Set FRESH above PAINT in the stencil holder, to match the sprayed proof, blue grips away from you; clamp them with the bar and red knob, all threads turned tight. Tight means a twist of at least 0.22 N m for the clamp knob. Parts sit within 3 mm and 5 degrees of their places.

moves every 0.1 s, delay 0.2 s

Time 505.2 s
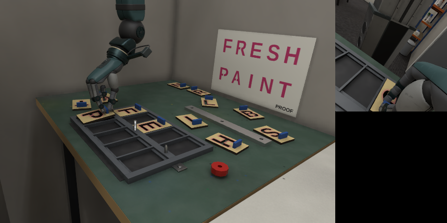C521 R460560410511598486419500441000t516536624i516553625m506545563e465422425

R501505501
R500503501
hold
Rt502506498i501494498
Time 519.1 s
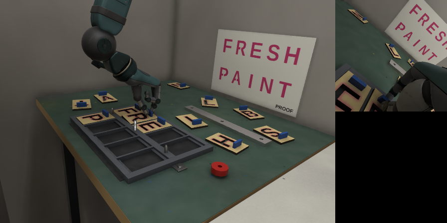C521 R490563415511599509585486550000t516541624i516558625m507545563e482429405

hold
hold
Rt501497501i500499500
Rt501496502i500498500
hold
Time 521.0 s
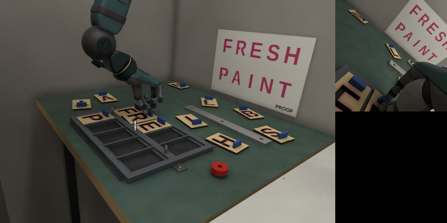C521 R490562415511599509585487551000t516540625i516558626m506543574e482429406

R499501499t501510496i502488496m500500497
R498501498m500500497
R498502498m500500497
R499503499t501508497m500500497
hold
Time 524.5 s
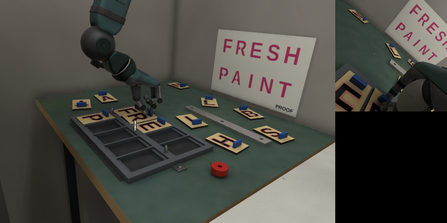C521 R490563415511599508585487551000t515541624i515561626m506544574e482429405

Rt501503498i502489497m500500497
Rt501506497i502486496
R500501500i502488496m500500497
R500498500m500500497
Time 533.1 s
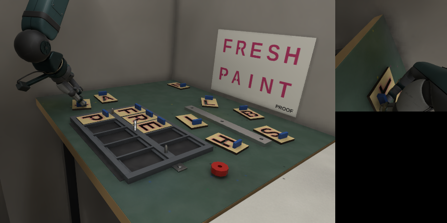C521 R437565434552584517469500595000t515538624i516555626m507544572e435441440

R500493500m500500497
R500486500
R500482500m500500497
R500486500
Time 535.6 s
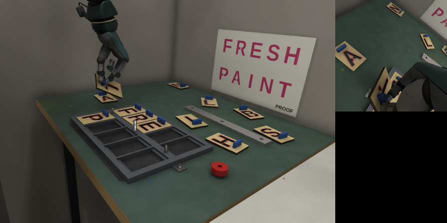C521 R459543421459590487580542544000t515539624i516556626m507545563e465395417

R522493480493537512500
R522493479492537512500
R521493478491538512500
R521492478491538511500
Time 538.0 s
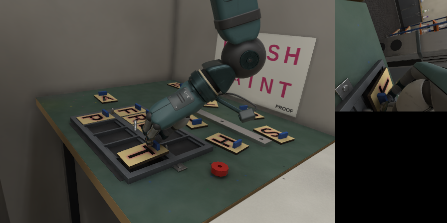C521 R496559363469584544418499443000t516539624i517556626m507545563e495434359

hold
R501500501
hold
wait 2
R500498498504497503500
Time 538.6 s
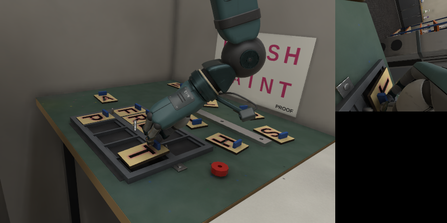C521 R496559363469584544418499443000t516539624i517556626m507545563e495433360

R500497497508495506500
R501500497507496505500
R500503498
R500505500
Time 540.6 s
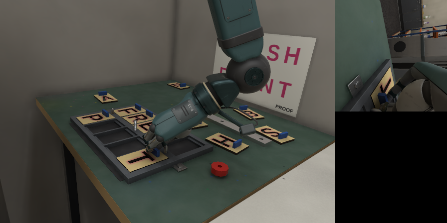C521 R496563363461578548421499439000t516537624i516557626m507545563e494442359

Rm500500502
Rt500498500
hold
Rm500500502
hold
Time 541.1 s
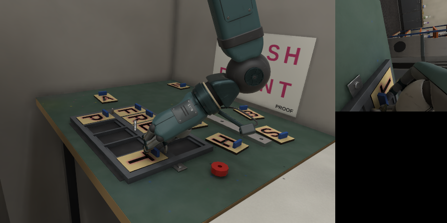C521 R496563363461578548421499439004t515534624i516562626m507545565e494442358

Rm500500502
Rt500498501m500499501
R501499500m500499501
R501497500
R500493500
R500490500m500500501
R500488501500499499500t500495500i499505500m500500502
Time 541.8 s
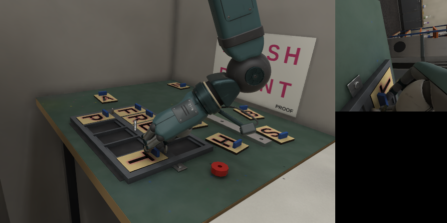C521 R496562363461578548421499439005t515532625i516562626m507544567e494442358

R500490506503496498500t500494500i499506500m499500505
R502492513505492496500m499500505
R503493523510485492500m500499503
R503492532514478489500m500500502
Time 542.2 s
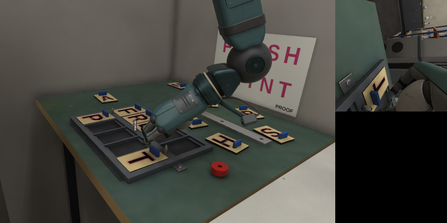C521 R496558364461578549422501437011t515528625i516565626m507543570e495436359

R502494540517472487500
R500496543518469486500
R499497544518467486500m500500501
R497497543518466487500
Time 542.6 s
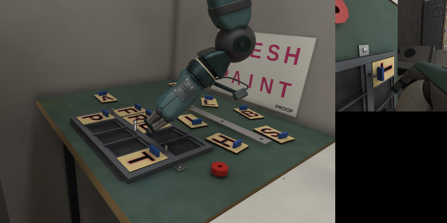C521 R497555376457574551445524420014t515526625i515568626m506543573e495427370

R496497542517465487500
R494497541517465488500
R492497540516464488500
R490497540515464489500
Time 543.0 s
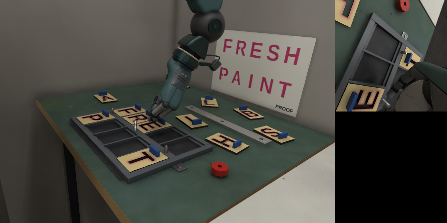C521 R494554394446570547493552415014t515526625i515568626m506543574e491418385

R489496539514464489500
R487497537513464489500
R486497536512463489500
R485499535512463489500
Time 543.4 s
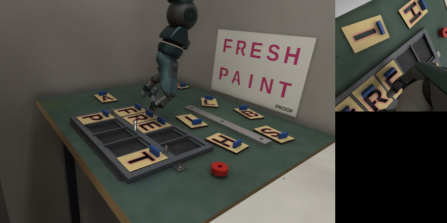C521 R489553411436570530542566438014t515526625i515568626m506543574e485412399

R484499535511463488500
R482500535510463488500
R480500534509462488500
R479501533509462487500
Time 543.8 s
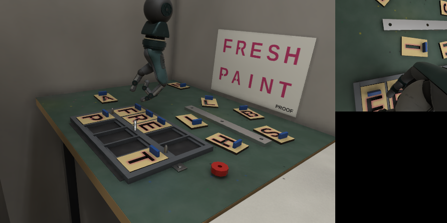C521 R482552425437577509575564482014t515526625i515568626m506543574e476408410

R477502533509463487500
R476503533508463486500
R474504533508463486500
R473505533507463485500
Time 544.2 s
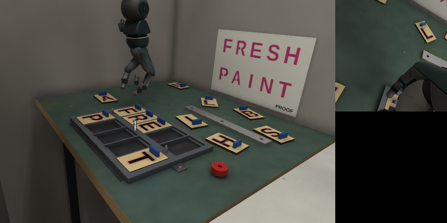C521 R474553438452587489581549533014t515526625i515568626m506543574e467407421

R471505531507464484500
R470505530508464483500
R468505530508464482500
R467506528507465482500
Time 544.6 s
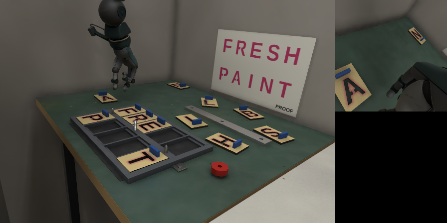C521 R464555450481596480559528576014t515526625i515568626m506543574e456409430

R468506525507468483500
R471505522507473484500
R478504516506480488500
R484503510504487492500
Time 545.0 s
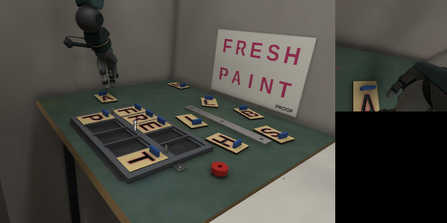C521 R452558461513599490519508598014t515526625i515568626m506543574e444415438

R492501505502493496500
R497501502
hold
R499500500
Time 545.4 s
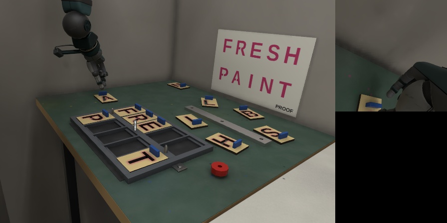C521 R446559466527596500498500600014t515526625i515568626m506543574e437419441

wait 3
R500500499
hold
hold
R500500500
hold
R500501500
R500504500
R500508500
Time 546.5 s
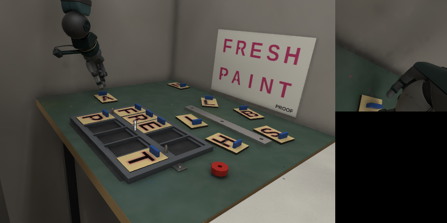C521 R446559466527596501498500600014t515526625i515568626m506543574e437419441

R500512500
R500512500
R500510500
R500506500
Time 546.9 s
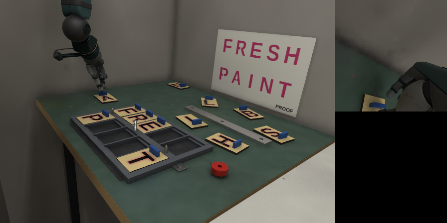C521 R446562466527596501498500600014t515526625i515568626m506543574e437422441

hold
hold
Rt500506500i500494500
hold
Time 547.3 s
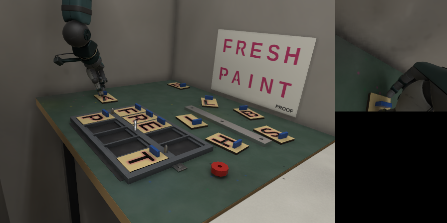C521 R446565466527596501498500600014t515526625i515568626m506543574e437425441

Rt500506500i500493500
Rt500506500i501493500
Rt500505500i501493500
Rt500506500i501493500
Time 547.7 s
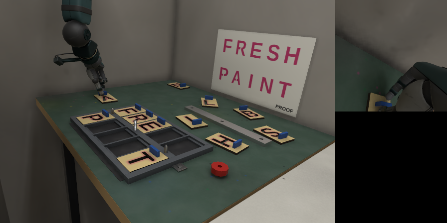C521 R446565466527596501498500600005t515532625i515562626m506543574e437425441

Rt500502499i500497499
Rt501506498i501494497m500500499
Rt501510496i501491496m500500497
Rt501511496i502490496
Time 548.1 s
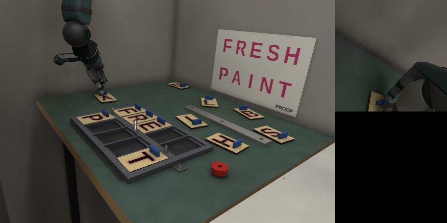C521 R445565466527596501498500600000t515535625i516556627m506543574e437425441

R500500500500501501500m500500497
R502500500500505504500m500500497
R504500501501510507500m500500497
R505500500501513509500m500500497
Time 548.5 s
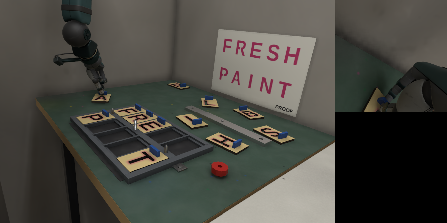C521 R445565466527596500498500600000t515538624i517555625m506543571e437425441

R505500499501515510500
R505501499502516510500t501509497m500500497
R504501499503515510500
R503502499502512508500m500500497
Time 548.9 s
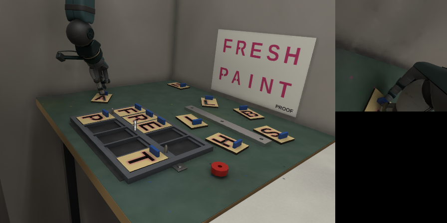C521 R447565466515599498515500599000t515538624i517555625m506543568e439424440

R503501499502509506500
R502497499501505503500
R501492499m500501498
R500484500
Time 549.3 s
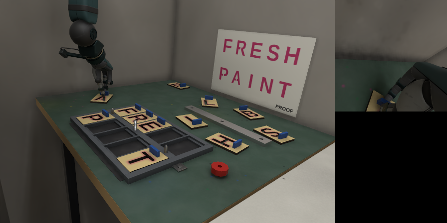C521 R448565466503600499532500595000t515538624i517555625m506544564e441424440

R500480501
R500485500
R500494500
hold
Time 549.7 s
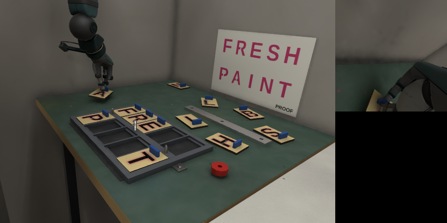C521 R448560466502600499534500594000t515538624i517555625m506545563e441419439

hold
R504499495500502500500
R509497488501504500500
R516494477501507500500t503510497i501491497
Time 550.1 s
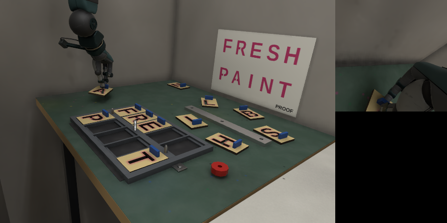C521 R448558466502600499534500594000t515538624i517555625m506545562e441417439

R522492467501509500500
R526490458502512499500
R526489451502514499500
R524489447502515499500
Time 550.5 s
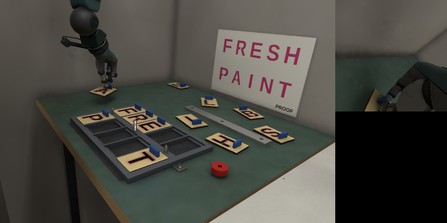C521 R454556458502600500542499591000t516538624i517555625m507545562e447416436

R522490446502515499500
R518494444502516499500
R514499443502516499500
R510503441502517498500
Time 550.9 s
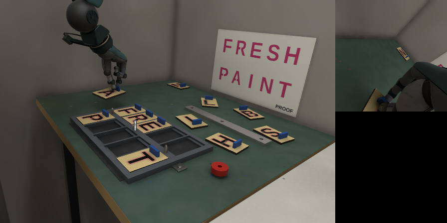C521 R464551438503600503560495580000t516538624i517555625m507545562e461414428

R506507442502517498500
R502512447501516498500
R498515455501513498500
R497514468500510499500
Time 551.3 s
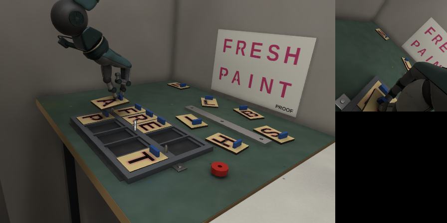C521 R469552415506600506577492563000t516538624i517555625m507545562e475422415

R498510479500507499500
R499505489
hold
hold
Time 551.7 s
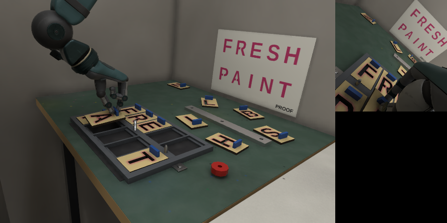C521 R469557401508599506585490551000t516538624i517555625m507545562e482433405

hold
R500500499498497498500
R500501499496494496500
R500503499497495496500
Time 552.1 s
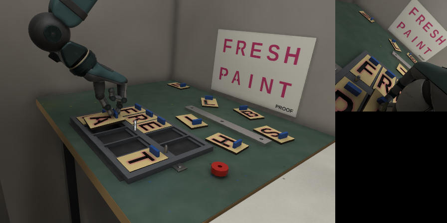C521 R469558400509599506586489550000t516538624i517555625m507545562e483434404

R500504500
R500505500
R500505500
R499505500
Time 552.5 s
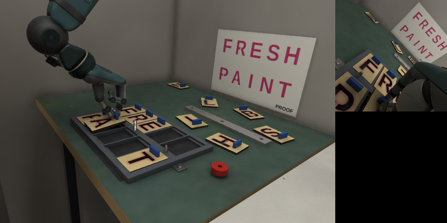C521 R469559399513599503582487556000t516538624i517555625m507545562e483436404

R499503499t501509497i501490496
R500504500
R501506500
R501505500
